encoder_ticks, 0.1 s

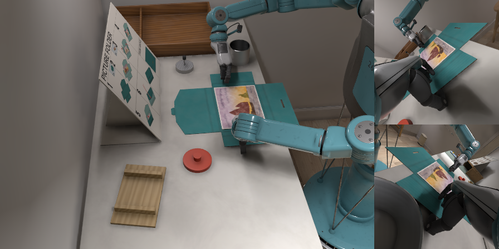R joints 41 61 -31 80 106 -76 -78, 478 -376 1, 2 9 -100, 22 97 9, 30, tips 16 15 107, 16 78 108, 6 43 74. L joints 81 1 -80 44 109 -64 -72, 549 -64 2, -2 -9 -100, 23 97 -9, 31, tips 16 -15 107, 16 -78 107, 6 -44 74. Torso joints 238. Base. Camera 955 696 931, -21 -68 -71, -95 31 -2
2510,2741,1693,2954,3257,1180,1159,30,16,15,107,16,78,108,6,43,74,2964,2061,1138,2554,3289,1317,1224,31,16,-15,107,16,-78,107,6,-44,74,238,0,0,2048

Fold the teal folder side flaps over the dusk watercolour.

2513,2736,1690,2957,3252,1183,1165,30,16,16,107,16,78,108,6,43,74,2962,2053,1137,2548,3286,1320,1225,31,16,-15,107,16,-78,107,6,-44,74,238,0,0,2048
